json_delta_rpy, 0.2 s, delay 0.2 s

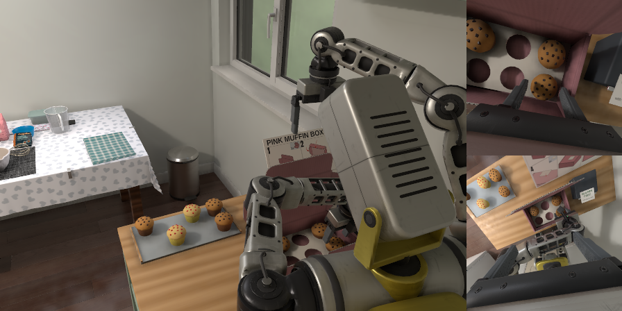R 440 -36 1327, 0 0 -100, 0 -100 0, 110. L 429 -140 956, 27 5 -96, 19 -98 0, 63. Base. Camera -343 373 1711, 85 -21 -48, -23 -97 0

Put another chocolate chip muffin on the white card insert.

{"left": {"position": {"x": 3.2, "y": 46.6, "z": 2.3}, "rotation": {"roll": 0.2, "pitch": -0.9, "yaw": -0.1}, "grip": 0.60}}
